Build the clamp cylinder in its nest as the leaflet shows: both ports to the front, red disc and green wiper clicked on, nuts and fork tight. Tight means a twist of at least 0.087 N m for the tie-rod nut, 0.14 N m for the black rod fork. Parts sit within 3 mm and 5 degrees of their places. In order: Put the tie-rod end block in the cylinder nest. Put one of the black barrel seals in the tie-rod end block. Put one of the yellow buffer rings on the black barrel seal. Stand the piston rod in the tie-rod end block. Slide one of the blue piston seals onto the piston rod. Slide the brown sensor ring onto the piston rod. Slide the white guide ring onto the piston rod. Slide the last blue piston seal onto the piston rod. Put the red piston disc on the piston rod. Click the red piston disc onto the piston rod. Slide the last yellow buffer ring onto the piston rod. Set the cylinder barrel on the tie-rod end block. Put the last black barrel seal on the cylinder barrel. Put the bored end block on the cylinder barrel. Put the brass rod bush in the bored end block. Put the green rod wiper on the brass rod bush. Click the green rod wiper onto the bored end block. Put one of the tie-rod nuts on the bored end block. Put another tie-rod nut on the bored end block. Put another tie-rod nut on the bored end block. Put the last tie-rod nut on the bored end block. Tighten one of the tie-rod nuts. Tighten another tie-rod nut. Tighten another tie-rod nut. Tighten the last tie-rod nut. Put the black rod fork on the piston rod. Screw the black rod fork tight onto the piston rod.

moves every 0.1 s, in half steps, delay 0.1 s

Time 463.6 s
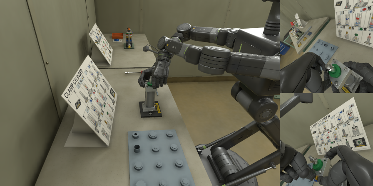C532 R512614459508534406400500491052t515513624i523580625m506580625r490543556l478542551e574570565 L519614449501600500537500593000t518462605i519442606m507457569r490460562l479460556e565557403

L500496496502616501500m500500497r500499497l500500498
L500498496502612501500t501493496i501507497l500500499e516492400
L499496497500576500500t501498499i500502499m500500501r500500501l500499500
L501498498500524500500t500501500i499500500m500500502l500500501
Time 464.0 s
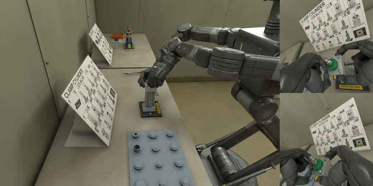C532 R512614459508534406400500492052t515513624i523580625m506580625r490543556l478542551e574571565 L518614448500600500591500541000t517462605i519442607m507457566r490459559l478460554e567553384

L502498501502462501500t500501500i500499500
L504498502502412501500t500502500i500498500e485508576
L504498502500386500500t500501500
L504498502498382499500e490522605
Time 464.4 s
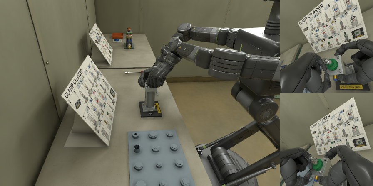C532 R512614459508534406400500492052t515513624i523580625m506580625r490543556l478542551e574571565 L518614448500600501584499554000t517464606i518441607m507457568r490459560l478460555e566553388

L504498500498396499500
Rt503536490i499479496 L505498498500416500500t501499499
L505498498500452500500
L505498498500480500500
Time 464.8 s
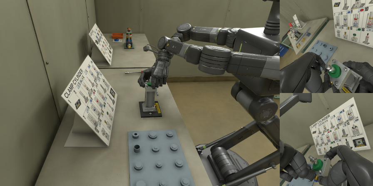C532 R512614460508534406400500491052t515513624i523580625m506580625r490543556l478542551e574570565 L519614449500600501528499596002t517465606i519440607m507457568r490459560l478460555e565558405

Li500501500
hold
hold
L501498498t500500501i500501501m499500506r500500506l501501505
L499498497500504500500t500497499i500503499m499500505r500500505l501501504
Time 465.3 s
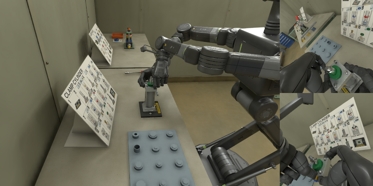C532 R512614459508534406400500491052t515513624i523579625m506580625r490543556l478542551e574570565 L519614449501600501519499598001t518465605i519440607m507457568r490459560l478460555e565559407

L499498497500526500500t501492497i501507497m500500501r500500501l501500501e501488483
L500498496500556500500t501489495i502509495m500500497r500500497l501500497
L501496494500586500500
L501496494502608501500t501490495i502509495m500500497r500500497l501499498e506474409
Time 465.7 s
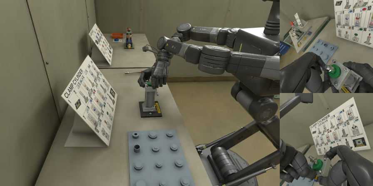C532 R512614460508534406400500492052t515513624i523580625m506580625r490543556l478542551e574570565 L518614449501600500537500593000t518463605i519443607m506457571r490459563l479461557e565557404

L500496496502618501500m500500497r500500497l500499498
L500496496502614501500t501492496i500506497m500500498r500500498l500500498e517482403
L499496497501574503500t501498499i500502499m500500501r500500501l500501500
L501496498502524501500t500501500i500499500m500500502
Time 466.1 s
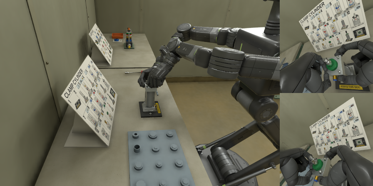C532 R512614459508534406400500492052t515513624i523580625m506580625r490543556l478542551e574570565 L518614448501600500591499541000t517462605i520443606m506457567r490460560l479460554e567552384

L502498501500462500500t500501500l500500502
L504498502500414500500t500501500i500498499
L504498502500388500500i500499500e484518598
L504498502500382500500
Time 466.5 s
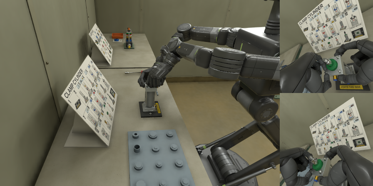C532 R512614459508534406400500492052t515513624i523580625m506580625r490543556l478542551e574571565 L518614448500600500584500554001t517465606i520442607m506457569r490460561l479461555e566553388

L504498500500396500500
L505498498498418499500i499501501m500500505r500500505l500500504e501520570
L505498498498452499500t501498499i499501500r500500504
L503496499500484500500t501493497i500505498m500499502r500500501l500500501
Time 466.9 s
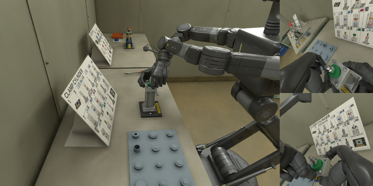C532 R512614459508534406400500491052t515513624i523579625m506580625r490543556l478542551e574570565 L518614449501600501528499596001t517465606i519441607m506457570r490460562l478461556e565558405

L503498497500522500500t501489495i501508496m500500497r500500497l501500497
L502498494500556500500t501489495i501509495l501499497
L501498494502588501500m500500497r500500497l501499497e502474429
L500496496502608501500t501490495m500500497r500500497l501499498
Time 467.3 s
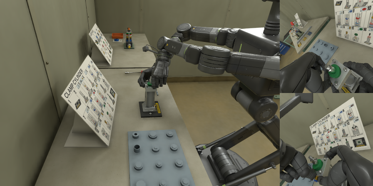C532 R512614459508534406400500491052t515513624i523579625m506580625r490543556l478542551e574570565 L519614449501600500537500593000t518462605i519443607m506457570r490460563l479461556e565557403

L500496496502618501500i502508496m500500497l500500498
L500498496500612500500t501492496i501506497e516490400
L499496497501574503500t500498499i500502499m500500501r500500501l500500501
L501496498501524503500t500501500i499500500m500500502
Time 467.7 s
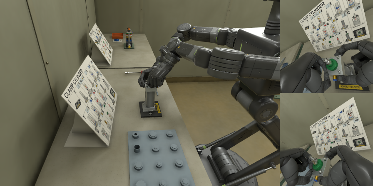C532 R512614459508534406400500492052t515513624i523580625m506580625r490543556l478542551e574570565 L518614448501600500591499541000t518462605i519443606m506457567r490460560l479460554e567553384

L502496501500462500500t500502500i500499500
L504498502501414498500t500502500i500499499e485504581
L504498502500388500500
L504498500499384502500i500499500
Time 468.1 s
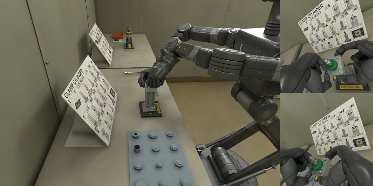C532 R512614459508534406400500492052t515513624i523580625m506580625r490543556l478542551e574571565 L518614449501600500584499554001t517465606i518441607m506457569r491460561l479460555e566553388

L504500500500396500500
L505500498500418500500i500501502m500500505r500500505l500501504e498518575
L505498498498450499500t500498499i500500501
L503496497498484499500t501493497i501505498m500499502r499500502l500500502
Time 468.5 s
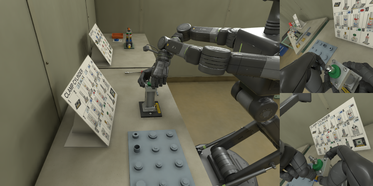C532 R512614459508534406400500491052t515513624i523579625m507580625r490543556l478542551e574570565 L518614449500600501528499596002t517466606i518440607m506457570r491460562l479460556e565558405

L503498497500524500500t501488495i501509495m500500497r500500497l500500497
L502498496502558501500t501488495r500500497l501500497
L501498494502588501500i502508496m500500497r500500497l501499498
L499498493500608500500m500500497r500500497l501499498e505476411
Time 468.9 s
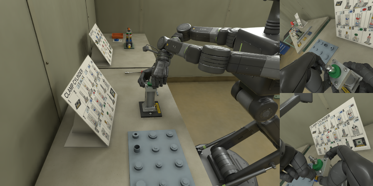C532 R512614459508534406400500491052t515513624i523579625m507580625r490543556l478542551e574570565 L519614449500600500537500593000t518462605i519443607m506457570r490460563l479461556e565556403

L498498495500616500500m500500497l500500498
L500498496500612500500t501493497i500506497l500500499
L499498497502576501500t501498499i500502499m500500501r500500501l500500501e514496432
L501498498502526501500t500501500i499500500m500500502
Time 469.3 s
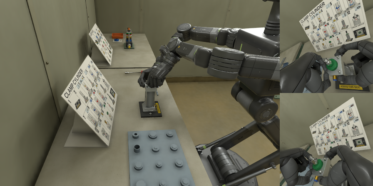C532 R512614459508534406400500492052t515513624i523580625m506580625r490543556l478542551e574570565 L518614449501600500591499542000t517462605i520442607m507457567r490460560l479460554e567553385

L502498501502462501500t500501500i500499500
L502498501500412500500t500501500i500498499r500500501e485504581
L504498502500388500500i500499500
L504498502498384499500i500499500
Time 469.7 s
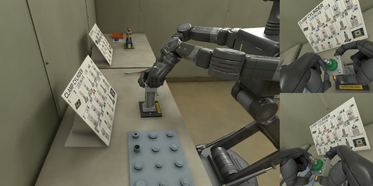C532 R512614459508534406400500492052t515513624i523580625m507580625r490543556l478542551e574571565 L518614448501600501584499555000t517464606i519441607m507457569r490460562l479460555e566553388

L504500500498396499500
L505498498498416499500t501500500i500501501m500500505r500500504l500501504
L503498497499450502500t501498499i500501500
L503498497500484500500t501494497i500505498m500499502r499499501l500500501
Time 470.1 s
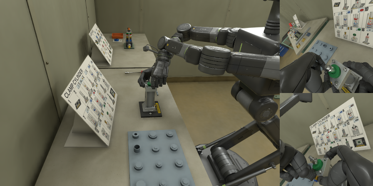C532 R512614459508534406400500491052t515513624i523579625m507580625r490543556l478542551e574570565 L518614449501600500528499596001t517465606i519440607m507457570r491460563l479460556e565558406

L503498497500524500500t501489495i501508495m500500497r500500497l500500497e500486485
L502498496500556500500t501489495i501509495l501500497
L501496494500588500500i502508496m500500497r500500497l501499498
L501496494502608501500m500500497r500500497l501499498e506474409
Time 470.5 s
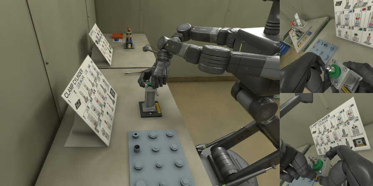C532 R512614459508534406400500491052t515513624i523579625m507580625r490543556l478542551e574570565 L518614449500600500537500593000t518462605i519442606m507457570r490460563l479461556e565557403

L500498496502616501500m500500497l500499498
L500498496502612501500t501493497i500506497r500500498
L499498497500576500500t501498499i500502499m500500501r500500501l500500501
L501498498500526500500t500501500i499500500m500500502
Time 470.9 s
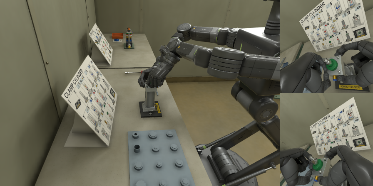C532 R512614459508534406400500492052t515513624i523580625m506580625r490543556l478542551e574570565 L518614449501600500591499542000t517462605i519443606m507457567r490460560l479459554e567553385

L502498501500462500500t500501500i500499500e493494536
L502498501502414501500t500501500i500499499
L502498501499388502500
L504498500500382500500i500499500
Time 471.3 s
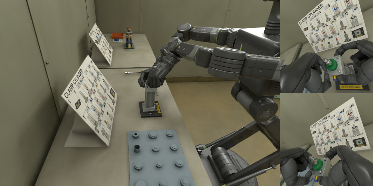C532 R512614459508534406400500492052t515513624i523580625m507580625r490543556l478542551e574571565 L518614449501600500584499554000t517464606i519441607m507457569r490460561l479460555e566553388

L504498500500398500500e495520593
L505498498498418499500t500500501i499501502m500500505r500500505l500501504
L505496498498450499500t501498500i500500501
L503500497500484500500t501493497i501505498m500499502r500500502l500501502
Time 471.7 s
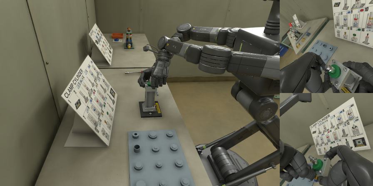C532 R512614459508534406400500491052t515513624i523579625m507580625r490543556l478542551e574570565 L518613449500600500528500596001t517465606i518440607m507457570r490460562l479460556e565557406

L501498498502524501500t501489494i502508495m500500497r500500497l500500497
L500498496500556500500t501489494i502509495r500500497l501500497
L501496494500588500500m500500497r500500497
L501496494500608500500i501508496m500500497r500500497l501499498e506474409
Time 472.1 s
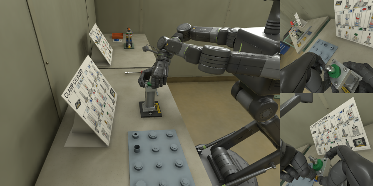C532 R512614459508534406400500491052t515513624i523580625m507580625r490543556l478542551e574570565 L518614449501600500537499593000t518462605i519442606m507457570r491460563l479461556e565557404

L501498494502618501500t502491496m500500497l500499498
L500498496502612501500t501493497i500506497e517484405
L499498497501574503500t500498499i500502499m500500501r500500501l500501501
L501498498499526502500t500501500i501500500m500500502r500500502l500500501
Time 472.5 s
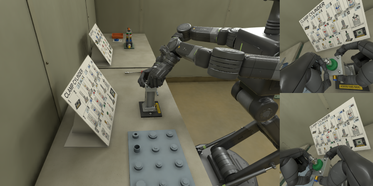C532 R512614459508534406400500492052t515513624i523580625m507580625r490543556l478542551e574571565 L518614448501600500591499541000t518462605i519442607m507457567r491460560l479460554e567553384

L502498501500462500500t500501500i501499500l500500501
L502498501501414498500t500501500i501499499l500500501
L504498502500388500500e484518598
L504498500500384500500
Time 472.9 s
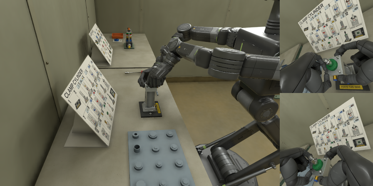C532 R512614459508534406400500492052t515513624i523580625m506580625r490543556l478542551e574571565 L518614448501600500584499555000t517464606i520441607m507457569r491460562l479460555e566553388

L504498500499396502500
L504498500500418500500e500518572
L505498498498452499500
L503498497498482499500t500499499
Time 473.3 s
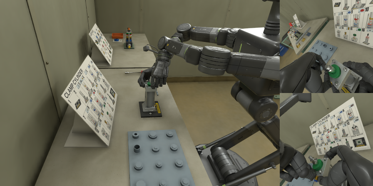C532 R512614459508534406400500491052t515513624i523579625m507580625r490543556l478542551e574570565 L518614449500600501527499596001t517465605i520441606m507457569r491460562l479460556e565558405

hold
hold
Lt500499499
Lt501501501i499503502m499500505r499500504l500501504
Lt501497500i499502500r499500503l500501503
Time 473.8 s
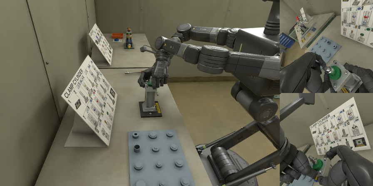C532 R512614459508534406400500491052t515513624i523579625m507580625r490543556l478542551e574570565 L519614449501600500520500598001t517465605i520441606m507457569r491460562l479460556e565558408

L501496498502514501500t501492498i500505498m500499501r499499500l501500500
L502498496502540501500t501488495i501508495m500500497r500500497
L502498496502572501500t501490495l501499497
L501498494500598500500t501490495i502509495m500500497r500500497l501500498e504474419
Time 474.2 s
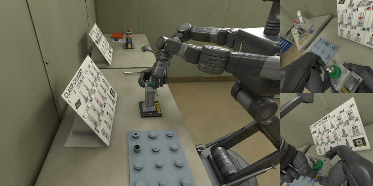C532 R512614459508534406400500491052t515513624i523579625m507580625r490543556l478542551e574570565 L518614449500600500531500595000t518462605i519442607m506456571r490460563l479461557e565557405

L501498494500612500500m500500497r500500497l500500498
L500498496500620500500m500500497l500500498
L500498496502598501500t501495498i500505498m500500499r500500499l500500499e516488416
L499498497502554501500t501500500i499500500m500500502r500500502l500500501
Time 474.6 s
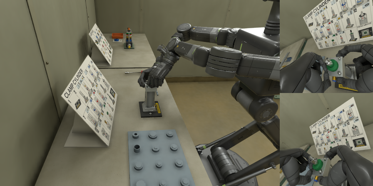C532 R512614459508534406400500492052t515513624i523580625m507580625r490543556l478542551e574570565 L518614449501600500587499550000t517462605i520443607m506457567r490460560l479460555e567553387

L501498498502492501500t500501500i499499500r500500502
L502500501500434500500t500501499i499498499
L504498502500398500500t500501499
L504498502500384500500i500499500e486520605
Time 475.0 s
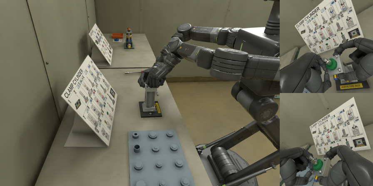C532 R512614459508534406400500492052t515513624i523580625m507580625r490543556l478542551e574571565 L518614448501600501589499547000t517464605i519441607m506457569r490460562l478460556e567553386

L504498500500388500500t501500500
L505498498498406499500
L505498498498434499500t500501501i500501501m500500505r500500504l501501504
L503498499498466499500t500496499i500503499m500500504r500499503l501500503
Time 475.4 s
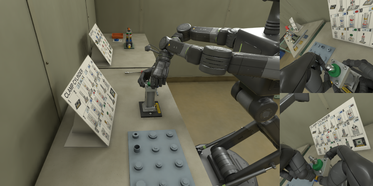C532 R512614459508534406400500491052t515513624i523579625m507580625r490543556l478542551e574570565 L518614449500600501534499594002t518465605i519440607m506457569r490460562l478460556e565557404

L503498497500504500500t501492497i501507497m500499500r500499500l501500500
L502498496500540500500t501488495i501509495m500500497r500500497e500486470
L501498494499574502500t501491496r500500497
L501498494500598500500t501491496i502508496m500500497r500500497l500500498e505474417
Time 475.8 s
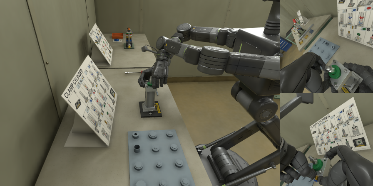C532 R512614459508534406400500491052t515513624i523579625m507580625r490543556l478542551e574570565 L518614449501600500531499595000t518462605i519442606m506456571r490460563l479461557e565558405

L500498496502614501500m500500497r500500497l500500498
L498498495502618501500m500500497l500499498e516480396
L500498496500596500500t500495498i500504498m500500499r500500499l501500500
L499498497500554500500t501500500i499500500m500500502r500500502l500500501
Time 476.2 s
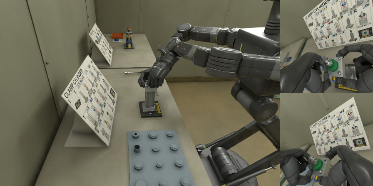C532 R512614459508534406400500492052t515513624i523580625m507580625r490543556l478542551e574571565 L518614449501600500587499550000t518462605i520443607m506457567r490460560l479460554e567553387

L500498500502494501500t500501500i499499500r500500502
L502498501502436501500t500502500i499498500l500500501
L504498502500398500500e483508595
L504498502500382500500
